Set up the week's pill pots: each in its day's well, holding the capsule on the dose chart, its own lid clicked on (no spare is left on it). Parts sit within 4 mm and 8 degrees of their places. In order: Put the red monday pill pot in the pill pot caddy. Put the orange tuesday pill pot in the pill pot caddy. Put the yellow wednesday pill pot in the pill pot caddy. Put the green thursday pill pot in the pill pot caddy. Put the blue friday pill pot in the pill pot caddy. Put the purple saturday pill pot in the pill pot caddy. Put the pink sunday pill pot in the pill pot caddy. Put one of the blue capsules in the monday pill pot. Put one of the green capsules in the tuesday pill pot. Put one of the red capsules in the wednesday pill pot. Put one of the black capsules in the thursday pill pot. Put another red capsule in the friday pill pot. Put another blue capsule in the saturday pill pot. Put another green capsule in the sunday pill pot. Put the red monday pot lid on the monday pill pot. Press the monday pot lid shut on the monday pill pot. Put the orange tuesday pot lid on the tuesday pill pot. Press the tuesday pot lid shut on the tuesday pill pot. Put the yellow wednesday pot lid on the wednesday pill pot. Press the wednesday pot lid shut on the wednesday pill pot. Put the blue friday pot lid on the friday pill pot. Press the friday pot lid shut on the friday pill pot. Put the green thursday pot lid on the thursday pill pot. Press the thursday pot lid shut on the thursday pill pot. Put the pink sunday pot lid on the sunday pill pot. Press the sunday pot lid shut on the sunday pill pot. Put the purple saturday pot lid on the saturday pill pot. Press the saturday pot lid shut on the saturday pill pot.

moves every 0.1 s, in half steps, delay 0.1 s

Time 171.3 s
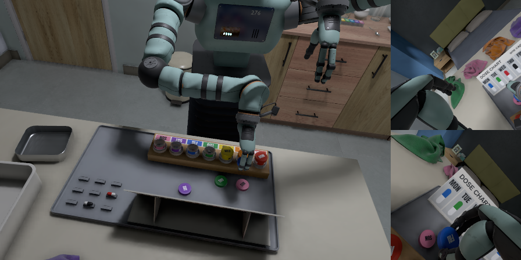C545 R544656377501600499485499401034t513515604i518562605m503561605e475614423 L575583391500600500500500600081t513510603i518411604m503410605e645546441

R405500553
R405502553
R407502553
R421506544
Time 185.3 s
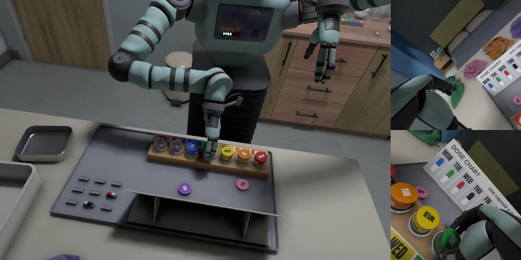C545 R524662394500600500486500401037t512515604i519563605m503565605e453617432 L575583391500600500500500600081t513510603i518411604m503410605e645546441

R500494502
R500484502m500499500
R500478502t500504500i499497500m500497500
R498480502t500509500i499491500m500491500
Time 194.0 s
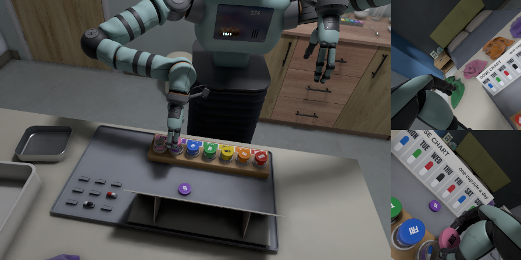C545 R493656395500600500480500402034t513517604i518563605m504563605e429607449 L575583391500600500500500600081t513510603i518411604m503410605e645546441

R461510519
R482506508502498502500
hold
R502498502500500500500
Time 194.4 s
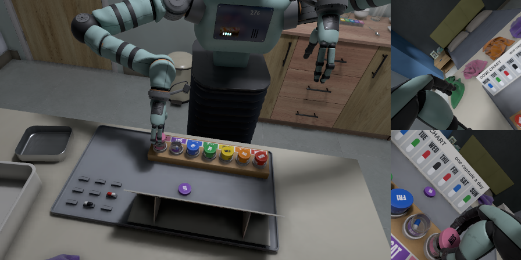C545 R483658399500600500486500401034t513517604i518563605m504563605e422603459 L575583391500600500500500600081t513510603i518411604m503410605e645546441

hold
hold
hold
hold
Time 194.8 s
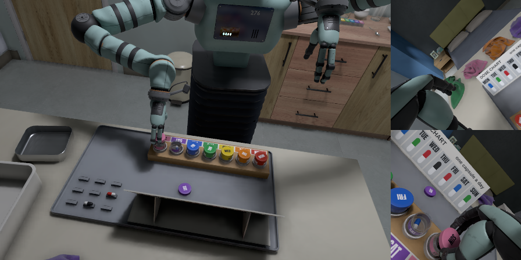C545 R483658399500600500486500401034t513517604i518563605m504563605e422603460 L575583391500600500500500600081t513510603i518411604m503410605e645546441

hold
R504496500
hold
hold
hold
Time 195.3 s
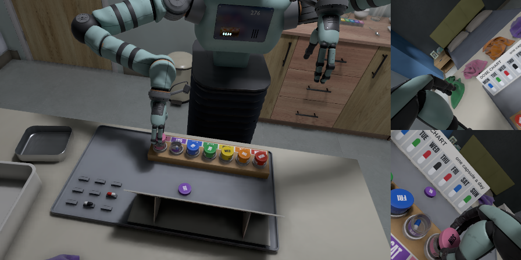C545 R483658399500600500486500401034t513517604i518563605m504563605e422603459 L575583391500600500500500600081t513510603i518411604m503410605e645546441

R500502498512500500500
R500508492526500497500
R500508492532500495500
R502506494528500495500
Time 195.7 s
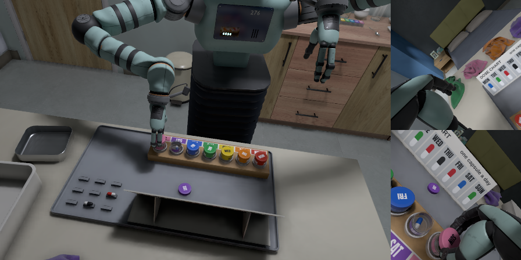C545 R483660398502599513486513402034t513517604i518563605m504563605e423602457 L575583391500600500500500600081t513510603i518411604m503410605e645546441

R502502502516500498500
R502500508
R500502510488500502500
R500502510474500505500
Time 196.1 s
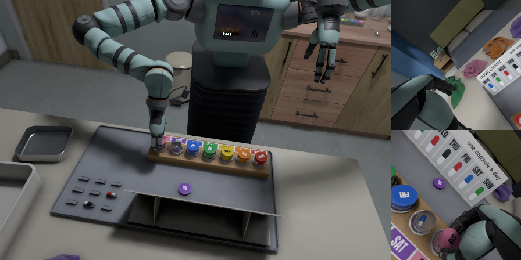C545 R484661399503597522486522404034t513517604i518563605m504563605e425602454 L575583391500600500500500600081t513510603i518411604m503410605e645546441

R502502508468500505500
R502502508470500503500e496512516
R502502504482500500500
hold
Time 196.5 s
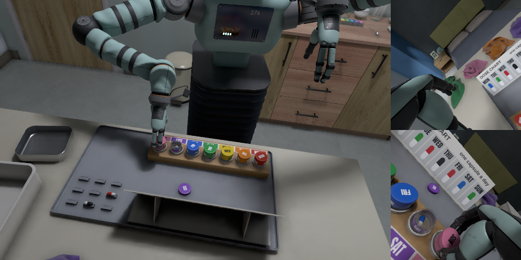C545 R484662400500600501486501401034t513517604i518563605m504563605e423604459 L575583391500600500500500600081t513510603i518411604m503410605e645546441

hold
hold
Rt501508499i499494499m500497499
Rt500502500i500498500m500499500
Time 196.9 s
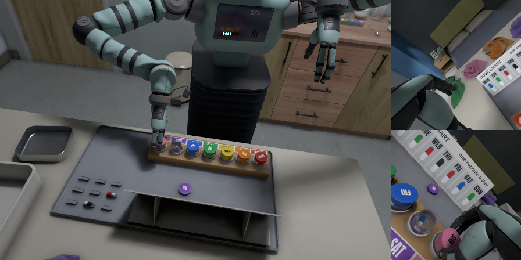C545 R484662399501600500486500401034t513517604i518563605m504563605e422605459 L575583391500600500500500600081t513510603i518411604m503410605e645546441

Rt500499500i500501500m500501500
Rt500499500i500502500m500502500
Rt500499500i500502500m500502500
Rt500499500i500502500m500502500
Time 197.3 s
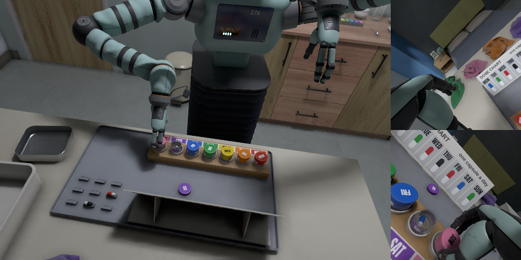C545 R484662399500600500486500401038t513514604i518565605m504565605e422604459 L575583391500600500500500600081t513510603i518411604m503410605e645546441

R502496502t500499500
R502486502
R502478502t500504500i499496500m500497500
R500480502t500510500i499490500m500491500
R500486502t500508500m500491500
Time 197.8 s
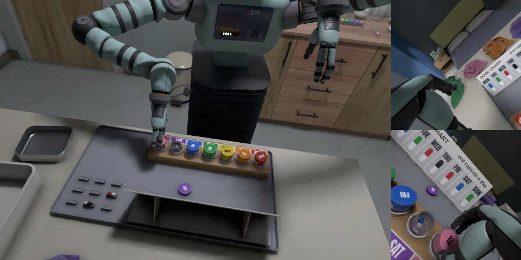C545 R484660399500600500486500401038t513514604i518565605m504566605e422603459 L575583391500600500500500600081t513510603i518411604m503410605e645546441

Rt500505499i500497499m500499499
R502498502t500501500i500497500m500498500
R502500502t500499500i500499500m500499500
R502502502t500504499i500496499m500497500
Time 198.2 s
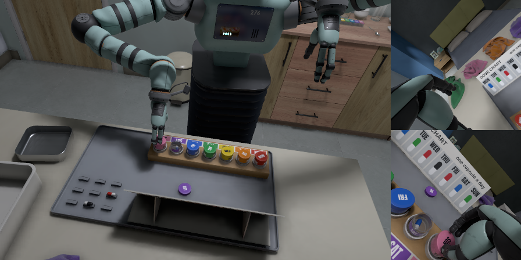C545 R484659399500600500486500401023t513522604i518557605m504559605e422603459 L575583391500600500500500600081t513510603i518411604m503410605e645546441

R500506502t500501500i500498500m500498500
R500510502i500499500m499500500
R500512502t500504500i500498500m500499500
R500520504t501509498i500495499m500498500
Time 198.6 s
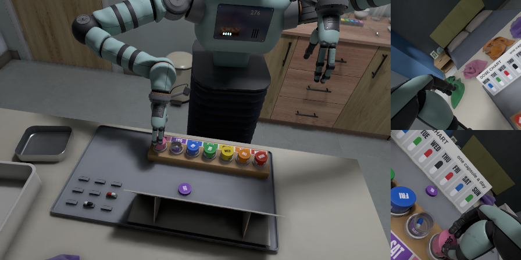C545 R484660399501600500486500401019t513523604i518554605m503556605e422603459 L575583391500600500500500600081t513510603i518411604m503410605e645546441

R500522502t501511497i500493498m500497499
R498524500m500497499
R498526498
R496520496i500499500
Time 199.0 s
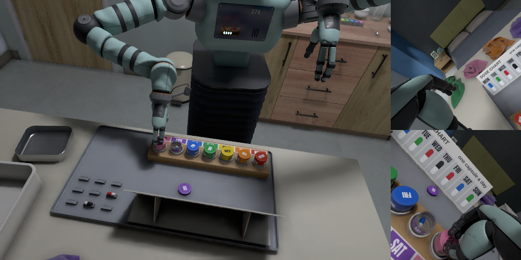C545 R484661400501600500486500401012t512527603i517548603m503554603e422604459 L575583392500600500500500600081t513510603i518411604m503410605e645546440

R496502496t501504500i500503501m500500501
R496486496t501497502i500507502m500503502
R498484498t500492502i500510502m500505502
Rt500491501
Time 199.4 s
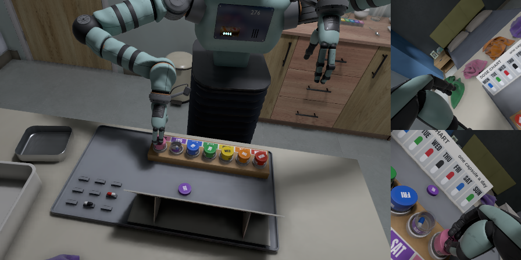C545 R484660399501600501486501401010t513529603i517550604m503554604e422603459 L575584390500600500500500600081t513510603i518411604m503410605e645546440

Rt500495501
hold
R502496502
hold
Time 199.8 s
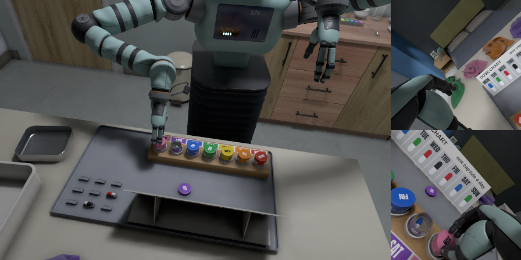C545 R484659400500600500486500401024t513521605i517557605m503558605e422603459 L575583391500600500500500600081t513510603i518411604m503410605e645546441

R500498498
hold
R502496502
hold
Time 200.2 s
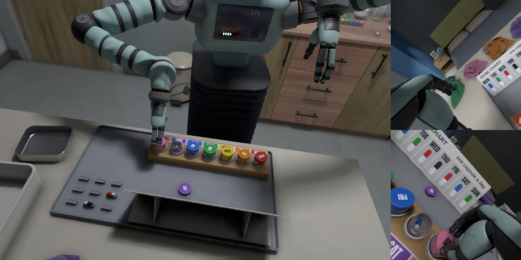C545 R484659399501600500486500401024t513521605i517557605m503558605e422603459 L575583390500600500500500600081t513510603i518411604m503410605e645546441

hold
R502496500500502502500
R506486492500506502500
R512478484500512500500t500498500i500502500m500502500
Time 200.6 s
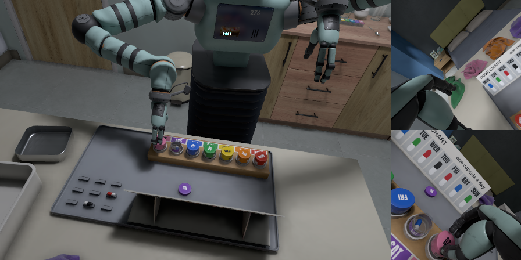C545 R484659399500600500485500401024t513521605i517557605m503558605e422603458 L575583391500600500500500600081t513510603i518411604m503410605e645546441

R521484467500522500500t500492500i500508500m500507500
R529494455500530500500t500489500i500511500m500510500
R531502453500532500500
R529504457500534500500i500504500
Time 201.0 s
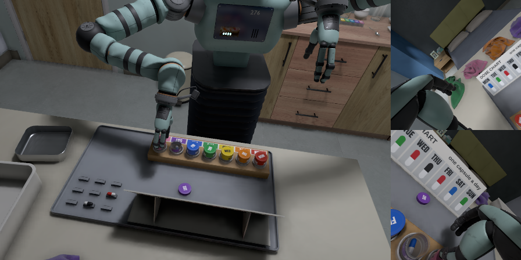C545 R488656392500600501470501405037t513515605i518564605m503564605e429606449 L575583391500600500500500600081t513510603i518411604m503410605e645546441

R525506461498534500500
R523506463498534500500
R523506465498534500500
R525508463500534502500
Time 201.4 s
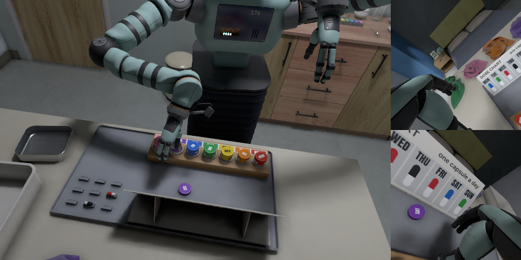C545 R493658382501600501446501416045t513510605i518568605m503568605e440611439 L575583391500600500500500600081t513510603i518411604m503410605e645546441

R525510461500534502500
R527510461498534500500
R527512459498534500500
R529516457498532500500
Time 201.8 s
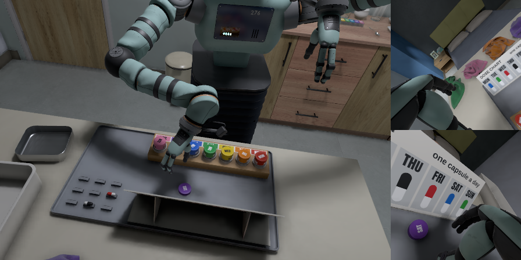C545 R499661373500600501425500434046t513510605i518568605m503568605e454613430 L575583391500600500500500600081t513510603i518411604m503410605e645546441

R525518461498524500500
R517516472498516500500
R510510488
hold
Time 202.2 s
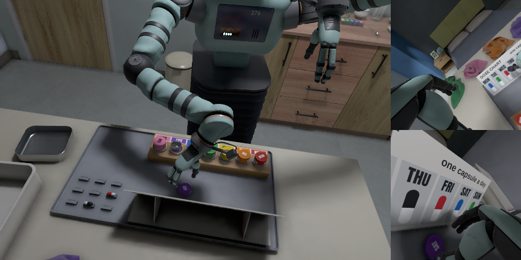C545 R504666364500600500414500450046t513510605i518568605m503568605e468615424 L575583390500600500500500600081t513510603i518411604m503410605e645546441

R498496502
R498496502500500500500
hold
R500500502
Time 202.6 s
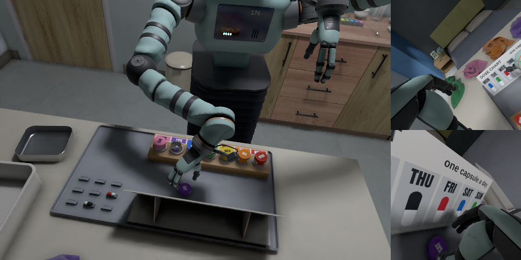C545 R505666364500600500413500450046t513510605i518568605m503568605e469615424 L575583391500600500500500600081t513510603i518411604m503410605e645546441

R502518504
R502536506
R502538506
R500530504t500504500i500497500m500497500
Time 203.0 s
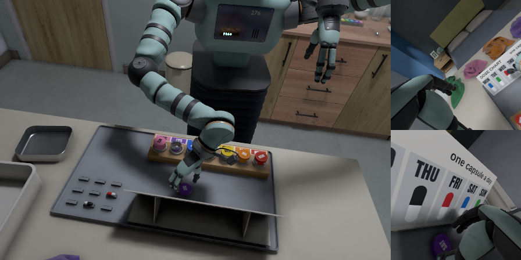C545 R505671364500600500413500450046t513510605i518568605m503568605e470617425 L575583391500600500500500600081t513510603i518411604m503410605e645546441

R500520502t500506500i500495500m500495500
R500512502t500506500i500495500m500495500
Rt500505500i500495500m500495500
Rt500500499i500495500m500499500
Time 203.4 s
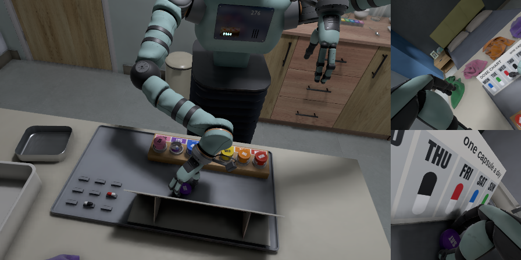C545 R505677364500600500413500450037t513515605i517564605m503564605e471620426 L575583391500600500500500600081t513510603i518411604m503410605e645546441

Rt500501500i500499500
Rt500506499i500497499m500498499
Rt501512498i500495499m500497499
Rt501514498i500493499m500496499
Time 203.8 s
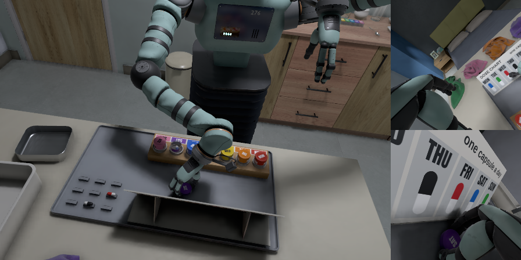C545 R505677364500600500413500450035t513515605i518562605m503563605e471620426 L575583391500600500500500600081t513510603i518411604m503410605e645546441

hold
Ri500492499m500495499
R498496502
R498480502500496500500
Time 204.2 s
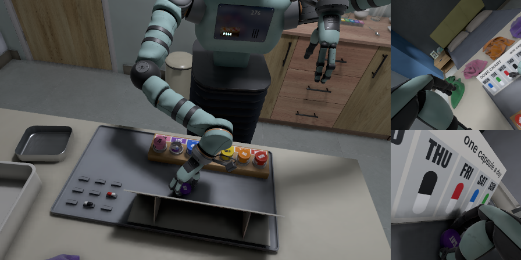C545 R505677364500600500413500450033t513516605i518561605m503563605e471620426 L575583391500600500500500600081t513510603i518411604m503410605e645546441

R500458504500490500500t500510498i499494499
R498442510500480500500t500509498i499496499m501496499
R494434516500470500500e454468501
R495438524500466500500t500510498i500494499
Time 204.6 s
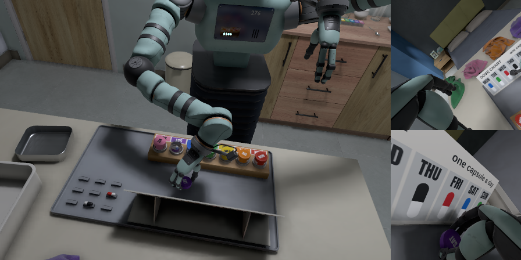C545 R505667365500600500420500440034t513516604i518562605m503563605e466617426 L575583390500600500500500600081t513510603i518411604m503410605e645546441

R493448532500466500500t500512498
R491462538500466498500t501513498i500492499m500495499
R489472542502466500500
R487482546502466500500
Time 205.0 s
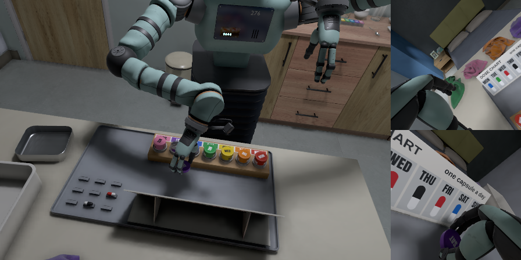C545 R503657372500600499439500421033t513516604i518561606m503563605e454611429 L575583391500600500500500600081t513510603i518411604m503410605e645546441

R487488550500466500500i499493498
R487494552500466500500
R487498554502466500500
R486500560502464500500
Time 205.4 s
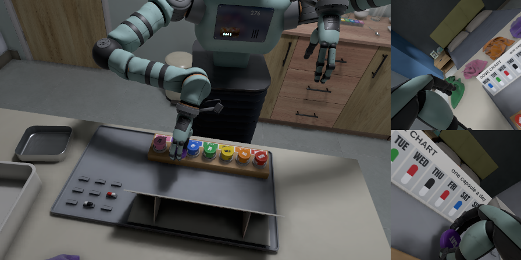C545 R500656383500600499462499408033t513516605i518561605m503563605e442610436 L575583391500600500500500600081t513510603i518411604m503410605e645546441

R484502562502466500500
R485508554500476500500
R491510540500484500500
R497506522t500510498i499494499m501496499
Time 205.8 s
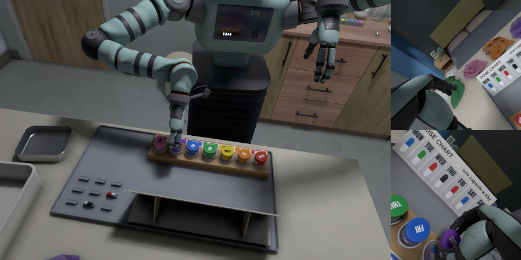C545 R497657396500600499483499401033t513516605i518561605m503563605e432609446 L575583391500600500500500600081t513510603i518411604m503410605e645546441

Rt500508498i499495499
hold
hold
Rt501509499
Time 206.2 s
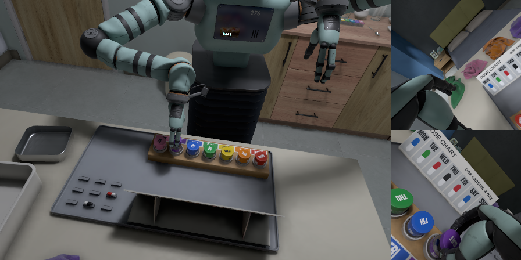C545 R497658397500600500485500401034t513516604i517561605m504563605e430609448 L575583390500600500500500600081t513510603i518411604m503410605e645546441

hold
R500496504
hold
R500498504t500511498i500495499
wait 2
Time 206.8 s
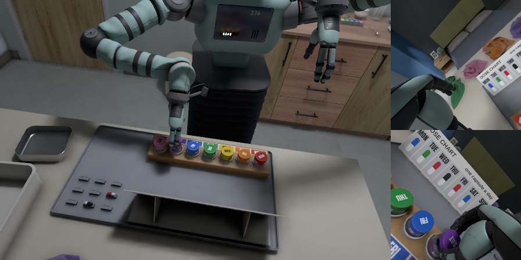C545 R497658397500600500485500401034t513516604i517561605m504563605e430609448 L575583391500600500500500600081t513510603i518411604m503410605e645546441

Rt501511498i500494499m500496499
R502500498508500498500
R504504494520500497500
R504506492528500497500
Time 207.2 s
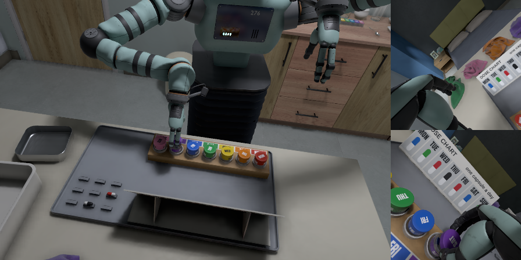C545 R497658397500600502485503401033t513516604i518561605m504563605e430608448 L575583391500600500500500600081t513510603i518411604m503410605e645546441

R502508492530500495500
R500506498524500495500
R500502506
R502500510494500500500
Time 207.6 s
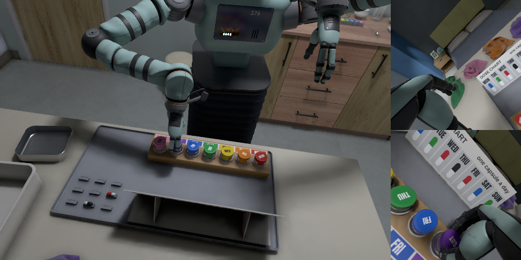C545 R497661396503597523486523404033t513516604i518561605m503563605e433607445 L575583390500600500500500600081t513510603i518411604m503410605e645546441

R502500510480500503500
R500502508472500505500
R500504508468500505500
R502502506476500503500
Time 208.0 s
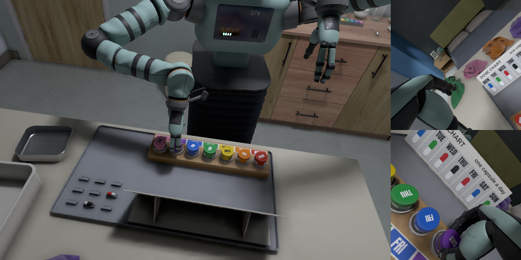C545 R497662397502599511485511402033t513516604i518561605m503563605e432609447 L575583391500600500500500600081t513510603i518411604m503410605e645546441

R502500502490500502500
R502500500
hold
hold
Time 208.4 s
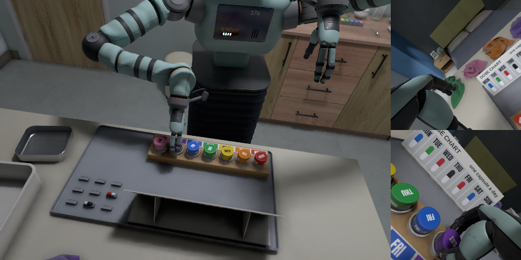C545 R497663397500600501485501401033t513516604i518561605m503563605e431612448 L575583391500600500500500600081t513510603i518411604m503410605e645546441

hold
Rt500506499i500497499m500498499
Rt500499500i500499500m500499500
Ri500501500m500501500
Rt500499500i500502500m500502500
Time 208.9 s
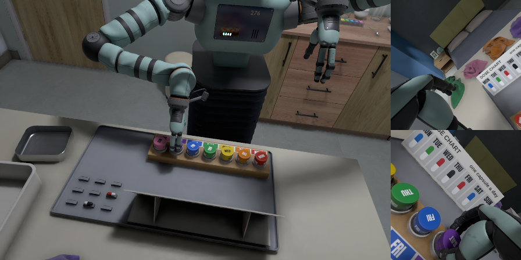C545 R497663397500600501485501401035t513515604i518562605m503563605e431612448 L575583391500600500500500600081t513510603i518411604m503410605e645546441

Rt500499500i500503500m500503500
Rt500498500
R500490502m500501500
R500480502t500499500i500501500
R500478502t500507500i499495500m500494500
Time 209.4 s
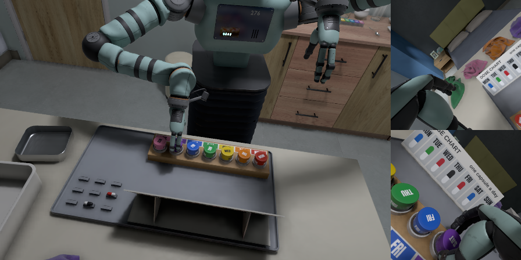C545 R497662397500600501485501401040t513513604i518565605m503566605e431611448 L575583391500600500500500600081t513510603i518411604m503410605e645546441

R498484504t500512500i499489500m500489500
R496490504t500502500i500499500m500499500
Rt500506499i500497499m500499499
R500500502t500503500i500496500m500496500
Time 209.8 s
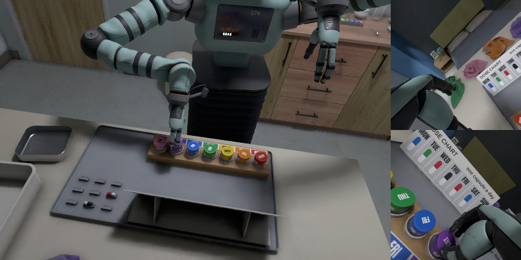C545 R497659397500600501485500401026t513520605i517558605m503559605e431609448 L575583391500600500500500600081t513510603i518411604m503410605e645546441

Ri500496500m500496500
R502504502t500503500i500497500m500496500
R502508504i500499500m500499500
R500510504t500506498i500496499m500498499
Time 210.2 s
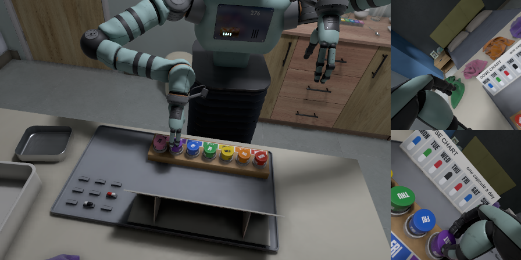C545 R497660397500600501485501401020t513523604i518555605m503556605e431610448 L575583391500600500500500600081t513510603i518411604m503410605e645546441

R500516502t500499500i500501500m500501500
R500520502500500500500t500504499i500498500m500499500
R498522502t500507498i500496499m500498500
R498524502t501509498i500494499m500497500
